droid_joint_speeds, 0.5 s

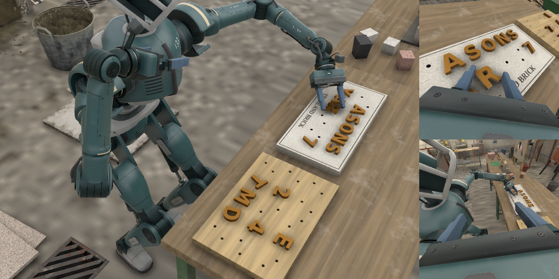R joints 78 44 -4 114 -50 93 -5, 279 -164 375, 2 93 -38, 99 3 13, 110. L joints 81 77 -88 93 -53 37 -49, 555 343 24, 60 -57 -56, -69 -72 0, 58. Torso joints 300. Base. Camera 947 -882 1020, -43 58 -69, 80 60 1

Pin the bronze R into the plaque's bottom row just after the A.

[0.00, 0.00, 0.00, 0.00, 0.00, 0.00, 0.00, 0.00, -0.03, 0.00, 0.00, -0.01, 0.02, -0.02, -0.03, 0.56, 0.000, 0.000, 0.000, 0.000]
